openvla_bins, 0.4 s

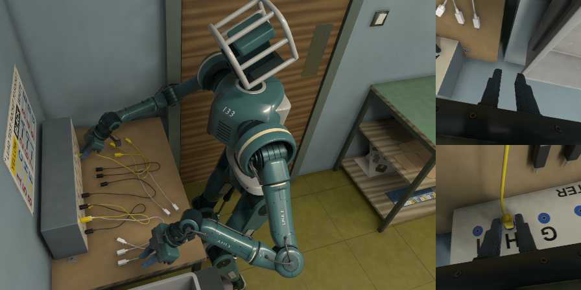R -574 37 1482, -68 64 35, 32 69 -65, 22. L -224 354 1063, -70 63 32, 32 69 -66, 22. Base. Camera 1176, 8 -71 -70

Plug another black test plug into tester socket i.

139 110 114 128 128 128 51 128 128 128 128 128 128 51 128 128 128
